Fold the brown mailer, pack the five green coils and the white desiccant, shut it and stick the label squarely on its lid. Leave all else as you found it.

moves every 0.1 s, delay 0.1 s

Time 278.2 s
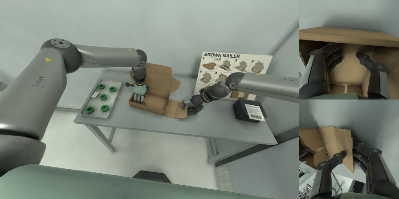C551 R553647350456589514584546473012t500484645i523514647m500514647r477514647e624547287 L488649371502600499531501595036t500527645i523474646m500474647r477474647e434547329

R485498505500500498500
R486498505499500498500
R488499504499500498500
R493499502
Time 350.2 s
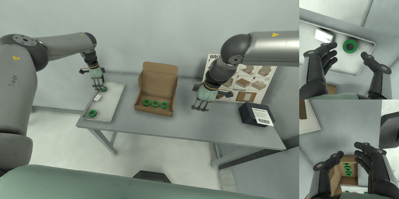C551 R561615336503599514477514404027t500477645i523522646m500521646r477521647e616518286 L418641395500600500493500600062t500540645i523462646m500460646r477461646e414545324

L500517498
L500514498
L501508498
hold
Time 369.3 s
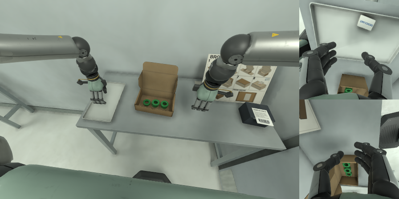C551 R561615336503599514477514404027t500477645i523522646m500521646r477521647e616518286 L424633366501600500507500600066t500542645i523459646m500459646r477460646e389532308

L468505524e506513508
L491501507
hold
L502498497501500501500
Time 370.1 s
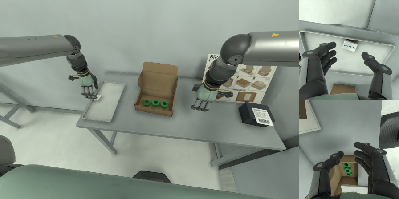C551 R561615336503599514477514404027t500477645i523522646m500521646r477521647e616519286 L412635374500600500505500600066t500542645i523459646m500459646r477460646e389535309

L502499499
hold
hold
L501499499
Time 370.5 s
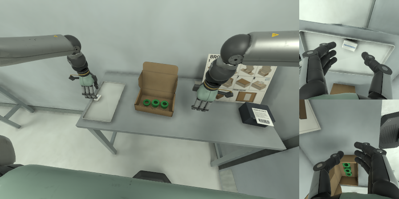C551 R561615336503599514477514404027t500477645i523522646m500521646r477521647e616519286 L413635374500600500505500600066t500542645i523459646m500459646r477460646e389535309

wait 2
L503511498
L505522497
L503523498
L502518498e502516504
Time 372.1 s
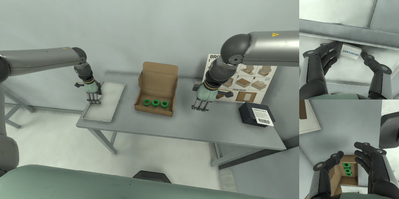C551 R561615336503599514477514404027t500477645i523522646m500521646r477521647e616518286 L414648374500600500505500600058t500539645i523463646m500463646r477463646e390544311

L501500499t500496500i500502500m500503500r500503500
Lt500493499i500502500m500503500r500502500
Lt500486496i500504499m500508498r500503499
Lt500481495i500508499m500511498r500508499
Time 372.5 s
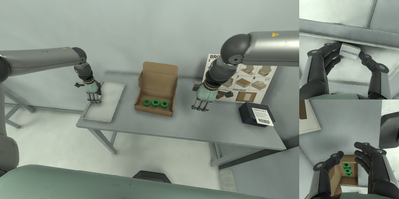C551 R561615336503599514477514404027t500477645i523522646m500521646r477521647e616519286 L414648374500600500505500600049t500533645i523469646m500466647r477469646e390544311

Lt500483496
Lt500482495i500510498m500516497r500508498
Li500511498m500517497
Lm500518497r500504499
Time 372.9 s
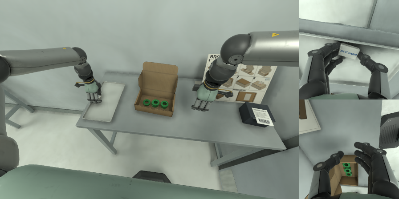C551 R561615336503599514477514404027t500477645i523522646m500521646r477521647e616518286 L414648374500600500505500600046t500530644i523471646m500466646r477478645e390544311

L500493499
L500480499
L508471498
L521469495
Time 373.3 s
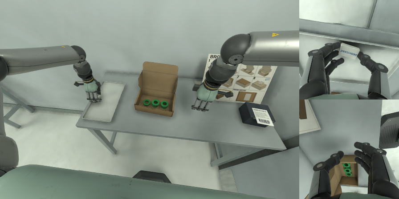C552 R561615336503599514477514404027t500477645i523522646m500521646r477521647e616518286 L414643374500600500505500600046t500530644i523471646m500466647r477481644e389540310

L537473492500501500500
L551481487
L559486482500501500500
L561486477500502500500e521489512
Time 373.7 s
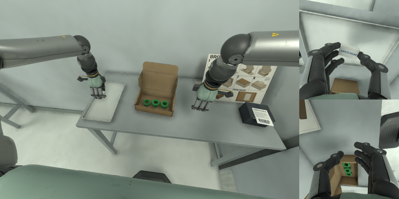C551 R561615336503599514477514404027t500477645i523522646m500521646r477521647e616518286 L432633370500600500506500600046t500530644i523471646m500466647r477481644e394537312

L559486473500503500500e524481511
L557486470500503500500e526482511
L557486470499503500500e528488512
L559487474499504499500e535486513
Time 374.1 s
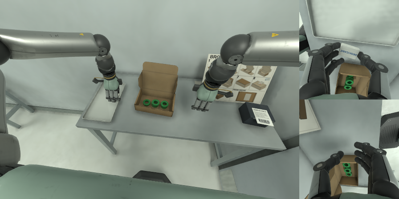C551 R561615336503599514477514404027t500477645i523522646m500521646r477521647e615519286 L458628358499600501510500599046t500530644i523471646m500466647r477481644e404529317

L560490486500504499500e546486515
L561495501500504500500e556493517
L558500517500504500500e560501516
L554503531500504499500
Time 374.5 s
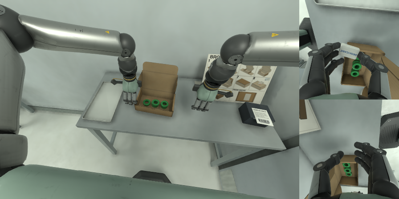C551 R561615336503599514477514404027t500477645i523522646m500521646r477521647e615519287 L484624355499600500516500599046t500530644i523471646m500466647r477481644e427526324

L538503530
L516501514
hold
hold
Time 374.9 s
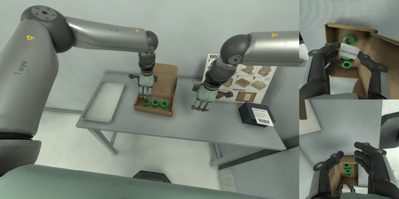C552 R560615336503599514477514404027t500477645i523522646m500521646r477521647e615519286 L497626364500600500519500598046t500530644i523471646m500466647r477481644e438528325

L498499499
L499509500
L499525500
L499535500
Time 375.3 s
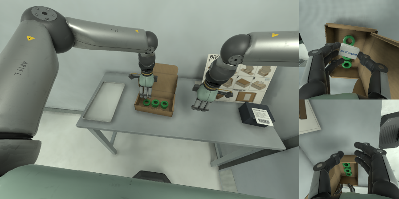C551 R561615336503599514477514404027t500477645i523522646m500521646r477521647e615519287 L497629364500600500519500598046t500530644i523471646m500466647r477481644e439531326

L499535500
L499527500
L499519499
L499512498
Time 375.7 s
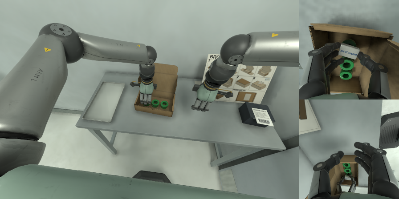C552 R560615336503599514477514404027t500477645i523522646m500521646r477521647e615519286 L497643365500600500519500598046t500530644i523471646m500466647r477481644e441539328

hold
hold
hold
hold
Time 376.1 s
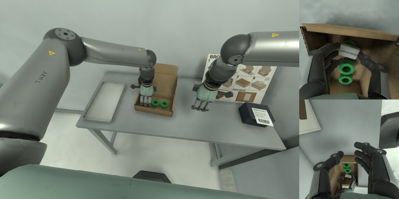C551 R560615336503599514477514404027t500477645i523522646m500521646r477521647e615519286 L497645365500600500519500598046t500530644i523471646m500466647r477481644e441540328

hold
L498499499
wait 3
Lt500491498i500506499m500509499
Lt500501500i500501500m500501500
Li500499500m500499500r500499500
L499500499
Lt500500499i500499500m500499500r500498500
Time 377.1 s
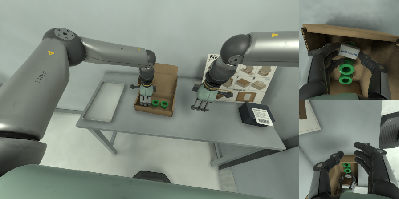C551 R560615336503599514477514404027t500477645i523522646m500521646r477521647e615519286 L497645365500600500519500598049t500532644i523470647m500465647r477481644e440540328

Lt500501500i500499500m500499500r500498500
Lt500505500i500495500m500495500r500494501
Lt500510501i500491500m500492500r500486502
Lr500483502
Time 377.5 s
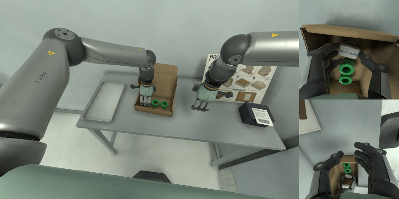C551 R560615336503599514477514404027t500477645i523522646m500521646r477521647e615519286 L497645365500600500519500598054t500534644i523467647m500462647r477477645e440540328

Lm500496499
Lt500503500m500500499r500492501
Lm500502500r500496500
L499486499m500502500
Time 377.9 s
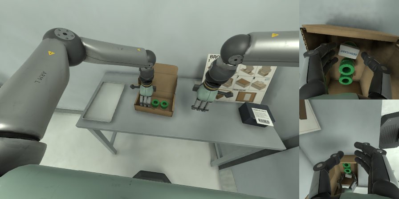C551 R560615336503599514477514404027t500477645i523522646m500521646r477521647e615519286 L497645365500600500519500598066t500541645i523461647m500457646r477462647e440540328

L499464499m500502500
L492454492m500502500e488470494
L480460480501500500500
L464470473503500500500
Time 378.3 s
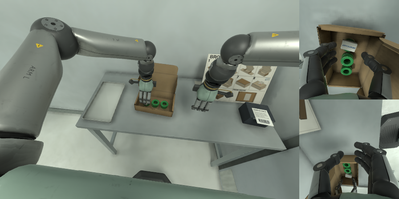C552 R560615336503599514477514404027t500477645i523522646m500521646r477521647e615519286 L494631362500600501519499598064t500542645i523461647m500459646r477460646e432528325

L451479473504500499500
L443484480504500499500
L440484492504499499500
L442483506504499499500e452493474
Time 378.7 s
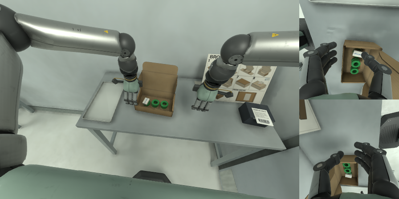C551 R561615336503599514477514404027t500477645i523522646m500521646r477521647e616519286 L473622353502600508519492598064t500542645i523460647m500460646r477460646e406524316

L444483518504500500500
L458486518503501500500
L481493508
L496498502
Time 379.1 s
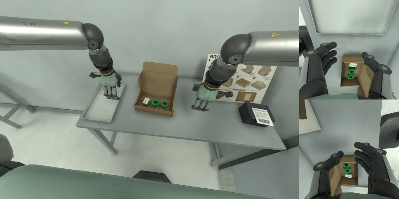C551 R561615336503599514477514404027t500477645i523522646m500521646r477521647e616518286 L452615360503599513519486597064t500542645i523460647m500460646r477460646e394522308

hold
hold
L501499498501500500500
L500499498
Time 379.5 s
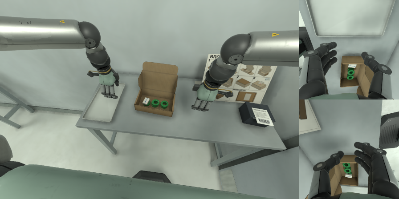C551 R561615336503599514477514404027t500477645i523522646m500521646r477521647e615518286 L452615360502599513519487597064t500542645i523460647m500460646r477460646e393522308

R500494499e498493502 L500494499e502494502
R500486499e498485502 L500486499e503486502
R500479499e498480502 L500479499e503480502
R500478498e499480501 L500478498e502479502
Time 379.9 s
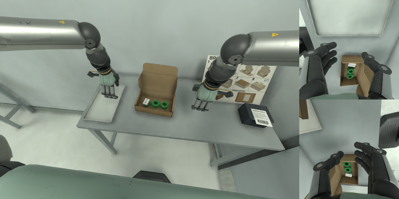C551 R561615336503599514477514404027t500477645i523522646m500521646r477521647e615518286 L452615360503599514519486597064t500542645i523460647m500460646r477460646e393522308

R500480499e499481502 L500480499e502481502
R500486499e499487502 L500487499e502488502
L500494499
hold
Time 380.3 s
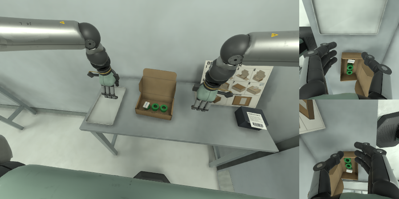C551 R560615336503599514477514404027t500477645i523522646m500521646r477521647e615518287 L452616360503599514519486597064t500542645i523460647m500460646r477460646e393522308

hold
hold
hold
R485485516500500504500t500497500i500503500m500503500r500503500
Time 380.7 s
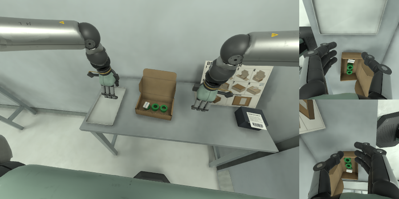C551 R560615336503599514477514404027t500477645i523522646m500521646r477521647e615518286 L452615360503599514519486597064t500542645i523460647m500460646r477460646e393522308

R469470535500500508500t500493500i500506500m500507500r500507500
R461466542499500509500i500506500r500506500
R460469542499500510500
R460471542500500510500
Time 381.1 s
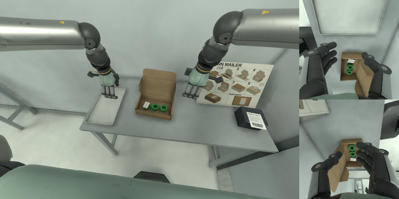C551 R545602353490599512476509403039t500471645i523527646m500528646r477527647e605515293 L452616360503599514519486597064t500542645i523460647m500460646r477460646e394522308

R460473543500501511500e464497520
R460479543500501511500
R459483545501500511500
R458491546501500511500
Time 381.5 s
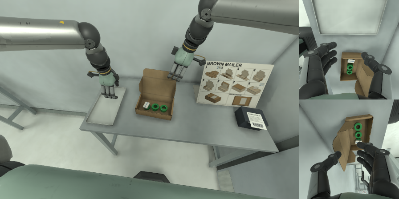C551 R526592373474596511474504404041t500470645i523528647m500528646r477528647e588515302 L452615360503599514519486597064t500542645i523460647m500460646r477460646e393522308

R460497544500501510500
R477499526500501506500
R493499507501500503500 L501499499
hold
